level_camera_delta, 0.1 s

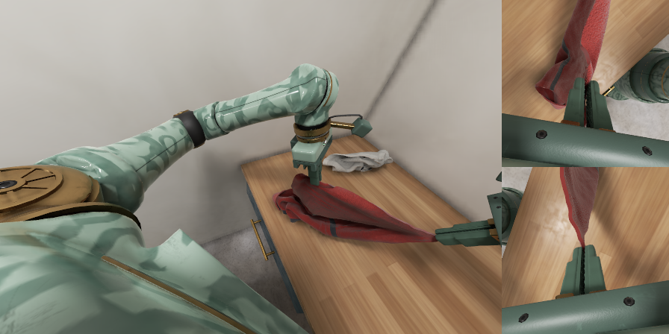R 374 327 111, -28 94 20, 56 -1 83, 2. L 161 330 253, 28 94 -20, -57 -1 -82, 5. Base. Head 34 49. Camera 1387, 0 75 66, 100 0 0

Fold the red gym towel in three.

R500475499500500500498 L500475500500500500498 B500500500 E499500
